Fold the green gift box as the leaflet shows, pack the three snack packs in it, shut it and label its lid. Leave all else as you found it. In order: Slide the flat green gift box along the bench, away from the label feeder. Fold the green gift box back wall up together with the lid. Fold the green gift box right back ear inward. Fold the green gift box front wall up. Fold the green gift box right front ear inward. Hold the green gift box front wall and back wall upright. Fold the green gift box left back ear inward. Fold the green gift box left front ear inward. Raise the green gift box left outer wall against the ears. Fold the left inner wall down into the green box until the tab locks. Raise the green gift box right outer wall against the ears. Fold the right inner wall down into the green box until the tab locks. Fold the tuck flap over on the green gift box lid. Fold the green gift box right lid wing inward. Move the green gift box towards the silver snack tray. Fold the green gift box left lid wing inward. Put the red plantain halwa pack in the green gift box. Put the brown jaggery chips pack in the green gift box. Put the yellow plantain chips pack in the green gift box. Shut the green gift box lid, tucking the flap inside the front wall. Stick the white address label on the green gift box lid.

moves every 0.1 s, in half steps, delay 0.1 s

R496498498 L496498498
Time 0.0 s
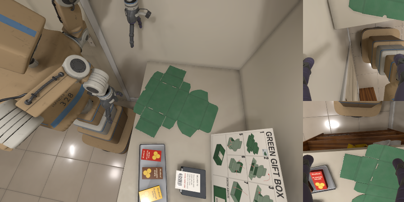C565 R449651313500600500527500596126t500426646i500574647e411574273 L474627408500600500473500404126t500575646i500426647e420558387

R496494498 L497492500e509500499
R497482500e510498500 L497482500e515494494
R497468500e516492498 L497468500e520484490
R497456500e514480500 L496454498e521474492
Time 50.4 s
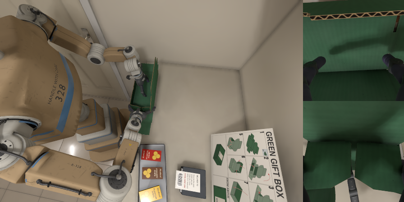C565 R476696332510566574401500513126t500420642i500578643e465614235 L482694365524597498514499599095t500557647i500445648e416641390

R497502500 L497496500i500495498
hold
R497504500e499502506 L497498502e502492506
Re499498508 Le500486514
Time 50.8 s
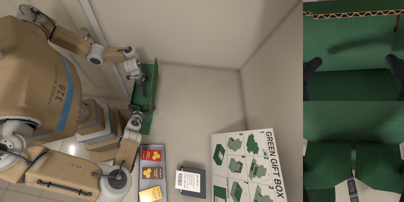C565 R476696332510567574401500513126t500420642i500578643e465614235 L482694364524597498514499599105t500561646i500440647e416642389

Re495494511 Le498478518
Re495492513 Le497472520
Re493490515 Le497468520
Re493490517 Le497464520
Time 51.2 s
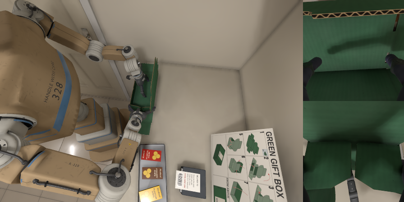C565 R476696332510566574401500513126t500420642i500578643e464613236 L482694365524597498514498599105t500561646i500439646e415638392

Re493488517 Le499462516
R497502500e492490516 Le498466511
Re493492515 L496496501e500472507
Le501478504
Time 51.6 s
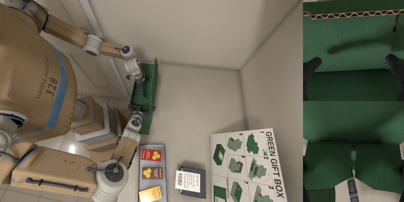C565 R476696332510567574401500513126t500420642i500578643e463610239 L482694365524597498514498599105t500561646i500439646e414631395

hold
hold
hold
L498496501
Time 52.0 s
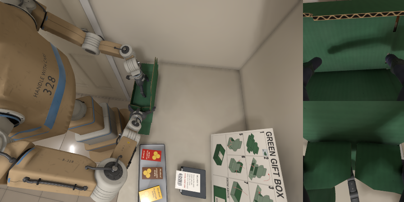C565 R476696332510567574401500513126t500420642i500578643e462609240 L482694365524597498514498599105t500561646i500439646e414628396

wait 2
R497502502 L498496504
R496502505 L497496507 B499498499
R497502510 L495496511 B499496499
R498502514 L495498513 B499495498
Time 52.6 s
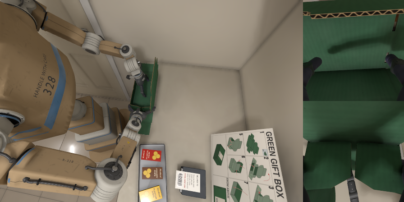C565 R476696332510567574401500513126t500420642i500578643e462609240 L482694365524597498514499599105t500561646i500439646e414628396

R497502517 L496498518 B498494497
R498502521500498500500 L496496522 B497492497
R497502527 L495496528500498500500 B497491497
R496502530 L496496530 B497489496
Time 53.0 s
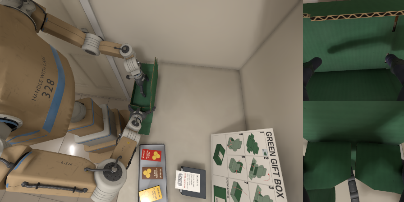C565 R476696332510566574401500513126t500420642i500578643e461610239 L482694365524597498515499599105t500561646i500439646e413629395

R496502532498498501500 L496498532500498500500 B496488495
R498502536 L496498535500498500500 B496487495
R497502537500498500500 L494496536500498500500 B496487495
R496502540500498500500 L493496539500498500500 B496486494
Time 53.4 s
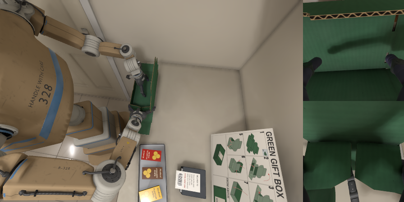C565 R476696332510566574401500513126t500420642i500578643e461611239 L482694365524597498514499599105t500561646i500439646e413630393

R497502541498498501500 L494498543500496500500 B495485494
R497502544498498501500 L494498543 B495484494
R497502544500498500500 L494498543500498500500 B495484494
R498502546500496500500 L494496543500498500500 B495483493
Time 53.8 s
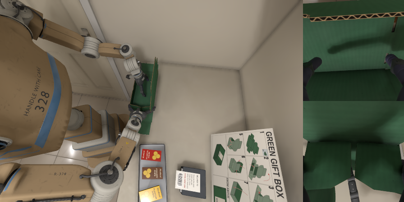C565 R476696332510566574401500513126t500420642i500578643e459612238 L482694365524597498514499599105t500561646i500439646e412630390

R498502546 L495496545500496500500 B495484493
R497502544498498501500 L496496542 B495484494
R497502541498498501500 L496498542500498500500 B495484494
R497502541 L495498541500498500500 B495484494
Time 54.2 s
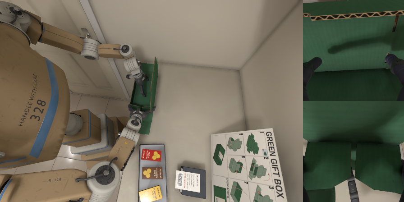C565 R476696332509567574401500513126t500420642i500578643e456613238 L482694365524597498514499599105t500561646i500439646e412630387

R498502538500498500500 L495496538 B495486494
R496502535 L494496536500498500500 B496487495
R496502535498498501500 L495496538 B496487495
R496502532 L496498532500498500500 B496487495
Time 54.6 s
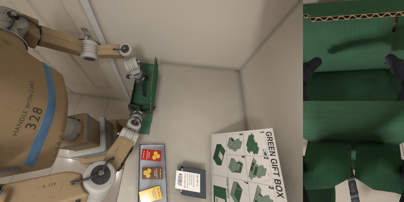C565 R476696332510566574401500513126t500420642i500578643e453614238 L482694366524597497514499599105t500561646i500439646e412630385

R497500527500498500500 L497496527 B497489496
R496502522 L496496522500498500500 B497491496
R497502520 L496496522 B497492497
R496500515497498500500 L496498518502498499500 B498493497
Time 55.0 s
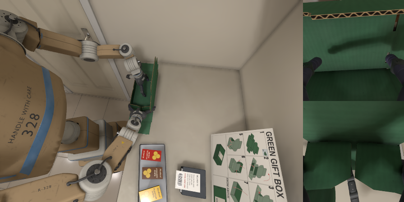C565 R476696332510566574401500513126t500420642i500578643e450615239 L482694365524597497515499599105t500561646i500439646e411629383

R496502512 L496498512 B499495498
R497502507 L497496507 B499497498
R498500504 B499498499
hold
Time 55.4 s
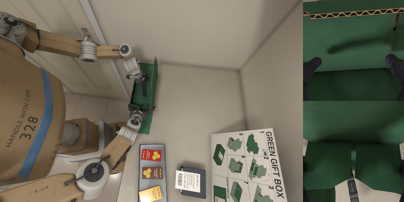C565 R476696332510567574401500513126t500420642i500578643e448615240 L482694366525597498514498599105t500561646i500439646e411629382

hold
hold
R499496498500500500500 L503496528502510496500t500496500i500504501
L505496555503518490500t500492500i500510501
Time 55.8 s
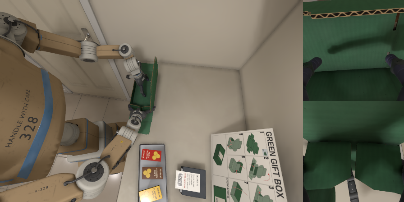C565 R476696332510567574401500513126t500420642i500578643e448615240 L482694365525597498514498599105t500561646i500439646e411629381

L508496566506522488500t500498500i500503501
L507496559506522488500t500495501i500508501
L509494555506524488500t500499499i500502499
L510494549505524487500
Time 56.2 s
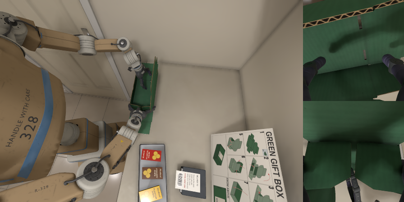C565 R476696333509567574401500513126t500420642i500578643e448615240 L485694380532595497531493595091t500555647i500447648e408627390

L513496552508526484500t500498499i500501499
L518496556510528480500t500496500i500504500
L525494549512528479500t500496500
L530494535510526480500t500496500i500505500
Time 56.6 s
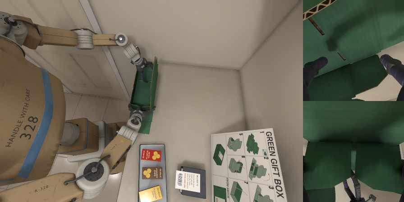C565 R476696333509567574401500513126t500420642i500578643e448615240 L488694390541591495545484588086t500552646i500449647e404624398

L550494516510520486500
L563494499506512491500t500497500
L546494492
Lt500500501i500504500
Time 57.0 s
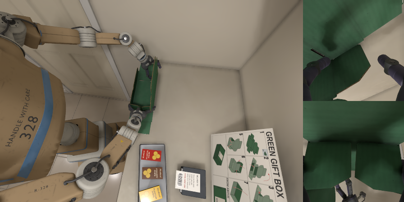C565 R476696333509567574401500513126t500420642i500578643e448615240 L500693394549587494556474579077t500548646i500454647e409620397

Lt500496500i500511499
Lt500499500i500504500
L498496497i500496500
hold
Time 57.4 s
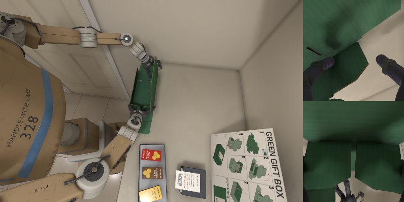C565 R476696333509567574401500513126t500420642i500578643e448615240 L501693394550587494556474579069t500545646i500460646e411619396

hold
L498494477t500497500i500501500
L494494457t500496500i500504500
L478494459t500496500i500506500
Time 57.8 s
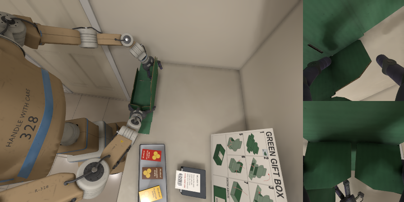C565 R476696333509567574401500513126t500420642i500578643e448615240 L501693391550587494556474579072t500545646i500456646e411620395

L460496475t500496500
L449496490t500497500i500505500
L447496494500502500500t500492499i500510499
L449500487t500488499i500516498
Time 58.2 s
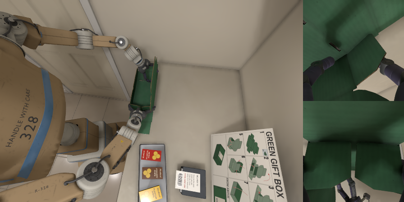C565 R476696333509567574401500512126t500421642i500578643e448615240 L493693387550587494555473579062t500541646i500462646e404624398

L454502476t500491499i500512498
L461504466t500493499i500509498e470520496
L469504460t500500501i500498502
L482504454t500499501i500494502
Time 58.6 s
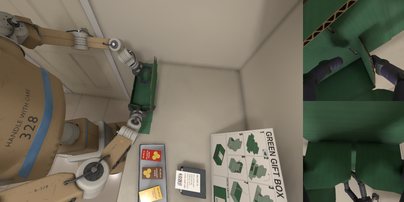C565 R476696333509567574401500512126t500421642i500578643e448615240 L485694383550587494556473578040t500532645i500475644e395628400

L493504449t500499501i500498502
L506506447t500493499i500506499
L518506446t500486497i500513497
L527500461t500486497i500517495
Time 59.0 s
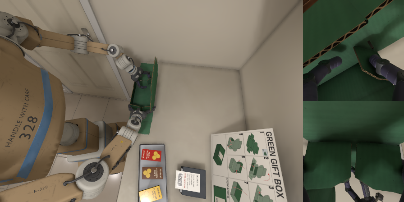C565 R476696332510567574401500513126t500421642i500578643e448615240 L484695373550587494556473579040t500532646i500475646e395631397

L525498473t500498500i500494501
L516496484t500503502i500489503
L502496496t500505502
L481494521
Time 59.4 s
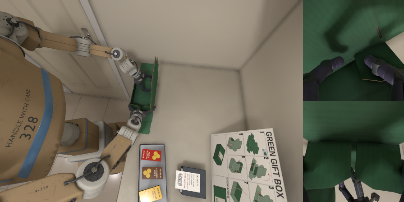C565 R476696333510567574401500513126t500421642i500578643e448615240 L489696368549587494556473578035t500527646i500475646e400631392

L465490544t500503501
L472488557
L489488560t500501500
L509488557t500499499
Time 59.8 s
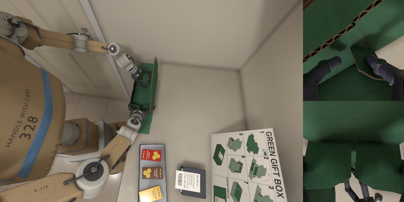C565 R476696333510567574401500513126t500421642i500578643e448615240 L484695378550587494556473578041t500530647i500473647e395630398

L521484547499498498500
L512462538495488493500
L496440532490476490500
L477436541488470486500
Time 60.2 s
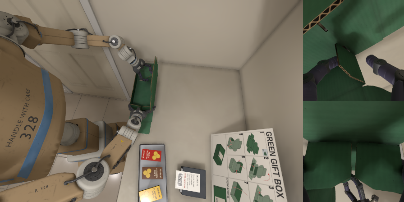C565 R476696333509567574401500513126t500421642i500578643e448615240 L487691386551586494553474581041t500529646i500471647e395626401

L466450549486470488500
R497498495 L450466565487470489500i500505499e434496532
L436480572487472492500e423492533
Ri500480507 L417492559491480494500i500501500e410486532
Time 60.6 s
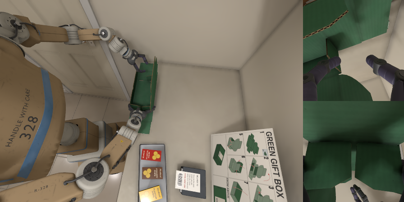C565 R476696333509567574401500512126t500421642i500578643e448615240 L479680399560580499529479593040t500529646i500472647e384625408

L408502536494486495500
L425524512
L457542499
L507534490
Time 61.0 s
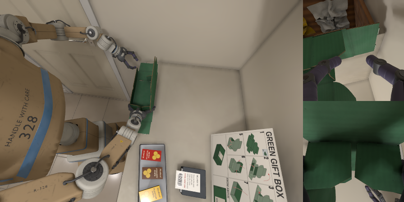C565 R476696332509567574401500513126t500421642i500578643e448615240 L463683406562578501521482596040t500529646i500472647e365622414

L544514486
L557500477
L553496465
L540496452i500499500
